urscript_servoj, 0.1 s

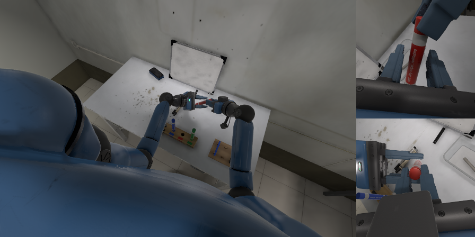R joints -17 10 106 31 -71 -20, 568 50 981, 47 66 -59, 69 -69 -21, 19. L joints 6 5 93 65 -68 81, 585 80 939, 52 -79 -33, -82 -36 -44, 39. Torso joints 695. Base. Camera 90 27 1604, 45 19 -87, 40 -92 0
servoj([-0.3007, 0.1769, 1.8442, 0.5423, -1.2457, -0.3461]) # right
rq_move(204) # right
servoj([0.1030, 0.0953, 1.6259, 1.1338, -1.1782, 1.4066]) # left
rq_move(150) # left
set_torso([0.695])
set_base([0.000, 0.000, 0.0000])

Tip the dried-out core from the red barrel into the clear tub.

rq_move(255) # right
servoj([0.1024, 0.0957, 1.6279, 1.1305, -1.1799, 1.4097]) # left
rq_move(255) # left
